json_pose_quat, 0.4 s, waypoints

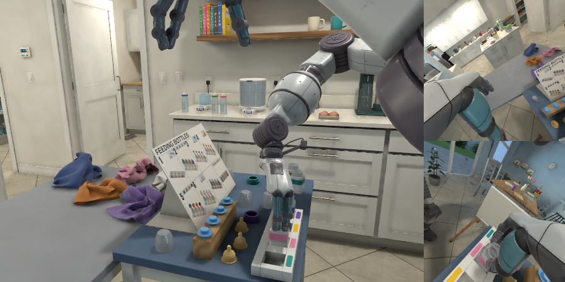R 592 -47 96, -1 1 -100, -21 98 1, 37, tips 22 27 153, 30 84 155, 6 84 154. L 715 213 567, 0 0 -100, -100 0 0, 119, tips 22 14 152, 30 -130 154, 6 -130 154. Base. Camera 529 785 535, 29 -93 -25, -96 -29 -2
{"right": {"position": [0.592, -0.047, 0.096], "rotation": [0.006, 0.104, -0.995, -0.004], "gripper": 0.037, "thumb": [0.022, 0.027, 0.153], "index": [0.030, 0.084, 0.155], "middle": [0.006, 0.084, 0.154]}, "left": {"position": [0.715, 0.213, 0.567], "rotation": [0.000, 0.707, -0.707, 0.000], "gripper": 0.119, "thumb": [0.022, 0.014, 0.152], "index": [0.030, -0.130, 0.154], "middle": [0.006, -0.130, 0.154]}, "base": [0.000, 0.000, 0.000]}

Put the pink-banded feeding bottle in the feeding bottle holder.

{"right": {"gripper": 0.041, "thumb": [0.022, 0.025, 0.153], "index": [0.030, 0.086, 0.155], "middle": [0.006, 0.087, 0.154]}, "left": {"position": [0.715, 0.213, 0.568]}}
